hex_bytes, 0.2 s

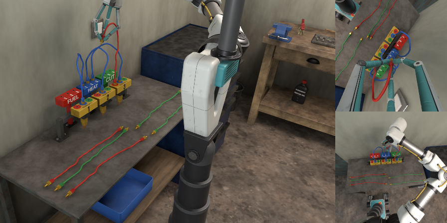R -243 510 1387, -25 96 -9, -89 -19 41, 8, tips 0 -10 198, 8 5 198, -10 5 198. Base. Camera 929, 4 53 85, 100 -8 0

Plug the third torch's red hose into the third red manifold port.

9C89AC8F275A8A58F6E1F800800800800800800800800800800800800
